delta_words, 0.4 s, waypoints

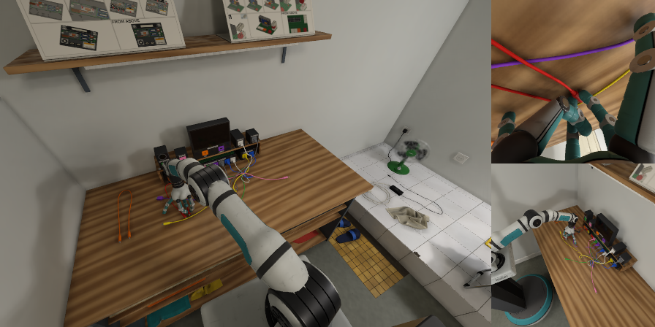R -302 853 568, 15 95 -28, 45 -32 -84, 23, tips 0 28 100, 111 -36 130, 12 12 148, -9 10 147, -110 -35 131. Base. Camera 866, 0 68 73, 100 0 0

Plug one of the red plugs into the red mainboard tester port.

R right 0 tipaway 0 close 15t500500499i501500499m494497498r510499496l498500498 B500500500
